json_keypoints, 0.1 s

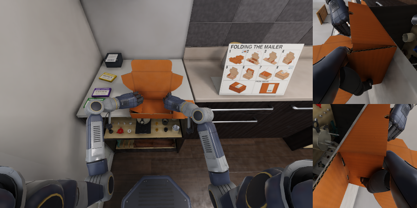R 543 -91 45, 86 -4 -51, 8 99 6, 0, tips 14 46 122, 21 57 127, 2 56 127, -11 40 118, -28 50 109. L 550 114 46, 80 -12 -59, 6 99 -12, 40, tips 16 -27 123, 15 -87 125, 1 -79 125, -12 -66 122, -28 -68 109. Base. Camera 103 -4 554, 63 -1 -77, -2 -100 0
{"right": {"points": [439.9, -86.6, 106.3, 542.1, -101.0, 44.2, 543.7, -81.1, 45.5], "thumb": [14.4, 45.6, 121.6], "index": [21.1, 56.9, 126.6], "middle": [2.0, 56.3, 127.1], "ring": [-10.6, 40.1, 117.7], "little": [-27.7, 50.1, 109.3]}, "left": {"points": [454.5, 128.8, 116.9, 552.3, 143.9, 42.5, 548.4, 84.1, 49.9], "thumb": [15.8, -27.2, 123.2], "index": [14.8, -86.5, 124.7], "middle": [1.0, -78.6, 125.4], "ring": [-12.4, -66.3, 122.0], "little": [-27.5, -67.9, 109.4]}, "base": [0.0, 0.0, 0.000]}

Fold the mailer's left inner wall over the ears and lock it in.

{"right": {"points": [449.0, -85.6, 115.5, 541.9, -99.8, 40.2, 543.6, -79.9, 41.2], "thumb": [19.9, 73.4, 105.3], "index": [19.3, 32.9, 115.6], "middle": [4.5, 41.9, 119.7], "ring": [-12.0, 48.3, 121.9], "little": [-27.5, 50.8, 109.3]}, "left": {"points": [460.4, 131.8, 87.1, 554.1, 146.0, 10.1, 552.6, 100.5, 13.3], "thumb": [15.4, -28.4, 123.6], "index": [20.8, -68.9, 125.2], "middle": [3.7, -68.9, 124.3], "ring": [-12.3, -65.7, 121.9], "little": [-27.6, -67.7, 109.4]}, "base": [0.0, 0.1, 0.000]}
